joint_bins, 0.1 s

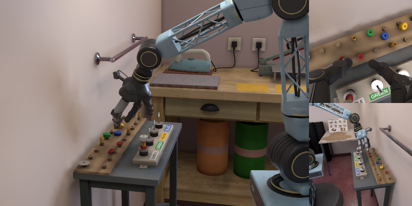R joints -11 2 -23 117 -14 39 121, 632 -163 112, 36 -24 -90, -55 -83 1, 35, tips 0 -30 176, 30 125 157, 0 28 178, -30 125 157. Torso joints 274. Camera 495 1294 607, 2 -96 -28, -100 -2 0

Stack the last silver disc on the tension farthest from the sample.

124 133 131 125 126 129 137 59 128 128 128 128 128 128 128 128 128 128 128 128 128
